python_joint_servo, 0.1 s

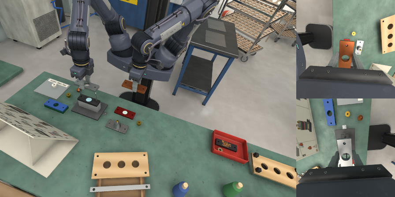R joints -9 38 5 84 -25 65 -65, 524 -140 988, 0 0 -100, -100 0 0, 40. L joints -13 31 11 92 -26 68 -55, 469 102 1031, 0 1 -100, 100 0 0, 42. Torso joints 535. Base. Camera 1032 253 1576, -68 -10 -73, -30 94 16
right.servo_j([-0.162, 0.671, 0.084, 1.470, -0.441, 1.126, -1.126])
right.gripper.move(0.040)
left.servo_j([-0.222, 0.534, 0.192, 1.609, -0.460, 1.189, -0.962])
left.gripper.move(0.042)
torso.move(0.535)
base.move(0.000, 0.000, 0.000)

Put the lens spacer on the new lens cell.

right.servo_j([-0.159, 0.674, 0.083, 1.478, -0.443, 1.115, -1.125])
right.gripper.move(0.000)
left.servo_j([-0.222, 0.532, 0.193, 1.608, -0.458, 1.192, -0.963])
left.gripper.move(0.032)
